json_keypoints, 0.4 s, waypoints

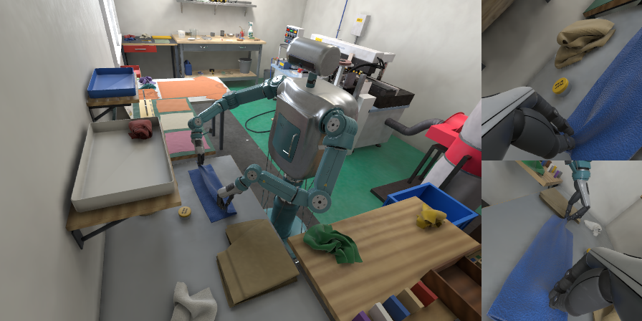R 519 -186 69, 0 5 -100, 17 98 5, 0, tips 14 41 125, 21 46 124, 5 53 127. L 494 149 65, 5 -1 -100, -99 14 -5, 0, tips 15 -38 125, 21 -52 126, 2 -49 125. Base. Camera 751 825 860, -34 -73 -59, -92 38 7
{"right": {"points": [518.3, -191.9, 188.5, 516.9, -195.5, 68.1, 520.3, -175.8, 69.2], "thumb": [14.3, 40.6, 124.8], "index": [20.8, 46.2, 124.2], "middle": [4.8, 53.0, 126.8]}, "left": {"points": [488.3, 150.2, 184.7, 483.9, 150.2, 64.4, 503.7, 147.3, 65.3], "thumb": [14.7, -38.4, 124.6], "index": [21.0, -51.6, 125.9], "middle": [1.8, -49.2, 124.9]}, "base": [0.0, 0.0, 0.000]}

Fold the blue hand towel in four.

{"right": {"points": [537.5, -190.6, 170.8, 536.7, -194.5, 50.5, 540.0, -174.8, 51.5], "thumb": [19.0, 74.6, 107.5], "index": [18.6, 27.4, 114.0], "middle": [4.9, 39.9, 119.5]}, "left": {"points": [503.3, 151.7, 168.5, 499.1, 151.6, 48.2, 518.9, 148.8, 49.2], "thumb": [19.7, -72.4, 107.6], "index": [18.8, -27.9, 113.9], "middle": [4.9, -39.8, 118.9]}}
